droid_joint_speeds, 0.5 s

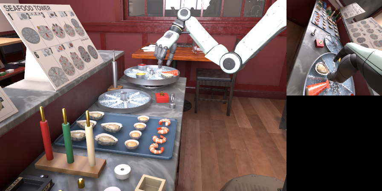R joints 26 29 103 42 -114 -68, 617 -121 132, 16 -6 -99, 47 88 2, 31, tips 20 22 149, 19 91 150, 8 53 89, -13 49 79. Torso joints 603. Base. Camera 447 1031 404, 22 -91 -36, -97 -24 0

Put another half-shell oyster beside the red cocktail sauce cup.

[0.00, 0.00, 0.01, 0.00, 0.00, 0.00, 0.73, 0.000, 0.000, 0.000, 0.000, 0.000, 0.000, 0.000, 0.000, 0.000, 0.000, 0.000, 0.000, 0.000, -0.005, 0.000, 0.106]
